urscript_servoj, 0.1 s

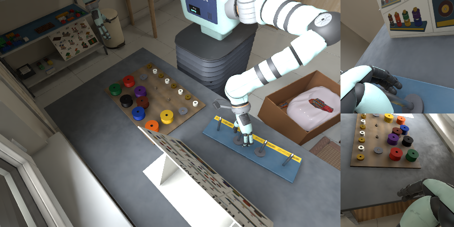R joints 40 94 -25 105 143 -94 12, 423 -366 901, -45 -3 -89, 64 69 -34, 81, tips 13 -10 103, 18 89 104, 3 90 105. L joints 95 97 -115 121 -157 84 -74, 428 471 779, 0 0 -100, -36 -93 0, 50, tips 12 -8 105, 20 -71 105, 5 -70 105. Torso joints 161. Base. Camera 873 617 1500, -38 -47 -80, -72 70 -7
servoj([0.6992, 1.6428, -0.4297, 1.8279, 2.5042, -1.6325, 0.2052]) # right
rq_move(0) # right
set_thumb([0.013, -0.010, 0.103]) # right
set_index([0.018, 0.089, 0.104]) # right
set_middle([0.003, 0.090, 0.105]) # right
servoj([1.6538, 1.6965, -2.0089, 2.1201, -2.7366, 1.4586, -1.2878]) # left
rq_move(96) # left
set_thumb([0.012, -0.008, 0.105]) # left
set_index([0.020, -0.071, 0.105]) # left
set_middle([0.005, -0.070, 0.105]) # left
set_torso([0.161])
set_base([0.000, 0.000, 0.0000])

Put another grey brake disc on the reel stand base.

servoj([0.7006, 1.6431, -0.4295, 1.8268, 2.5057, -1.6340, 0.2053]) # right
servoj([1.7372, 1.6912, -2.0140, 2.1132, -2.6877, 1.5062, -1.3511]) # left
rq_move(94) # left
